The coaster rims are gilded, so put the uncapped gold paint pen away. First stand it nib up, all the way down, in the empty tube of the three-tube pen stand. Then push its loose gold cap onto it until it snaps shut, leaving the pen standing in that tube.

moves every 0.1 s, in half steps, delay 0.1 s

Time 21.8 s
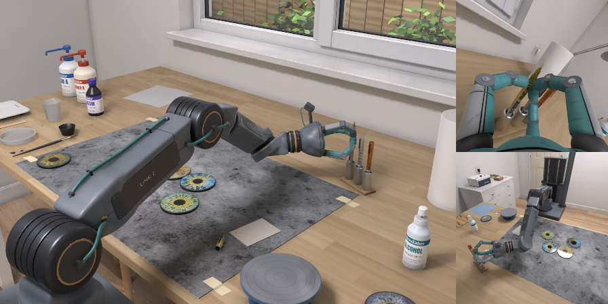C525 R582634559600490501501497400005t500485631i505506630m493507630e480601502

R499538499
R499528499
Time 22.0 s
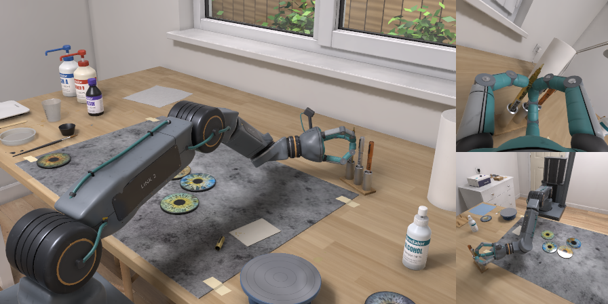C525 R582638558600490501501497400005t500485631i505506630m493507630e481605503

R499520499
Rt500510494m503494498
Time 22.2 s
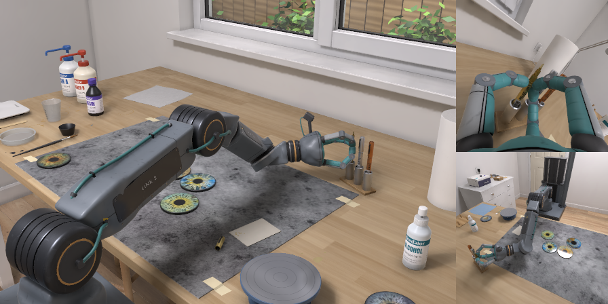C525 R582641559600490501501497400005t500485631i505506630m493507630e481606503

hold
R500500497t500509495i492488488m508493493
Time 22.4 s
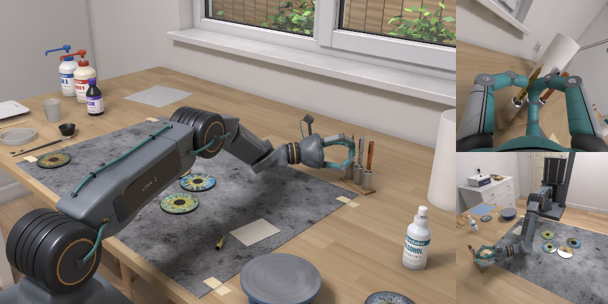C525 R582642559600490501501497400005t500485631i505506630m493507630e481607503

hold
Ri491488487m506494494
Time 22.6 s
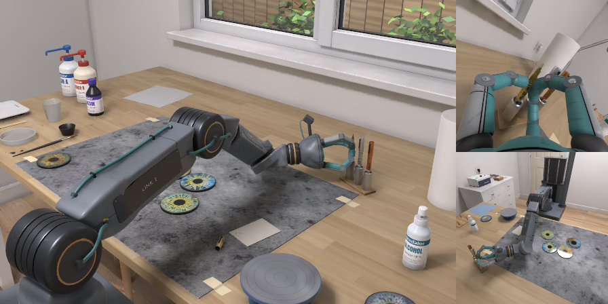C525 R582642559600490501501497400005t500485631i506506630m493507630e481607503

hold
hold
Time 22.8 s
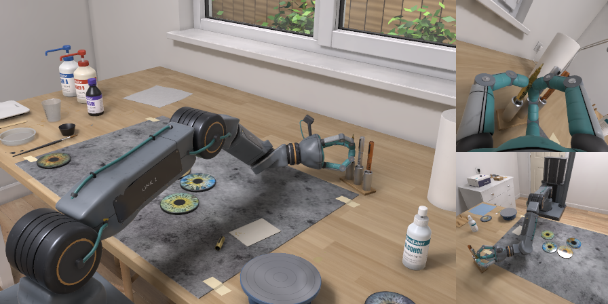C525 R582642559600490501501498400005t500485631i506506630m494507630e481607503

Rt500505497i495494494m503497497
Rt500501500i499500500m501500500
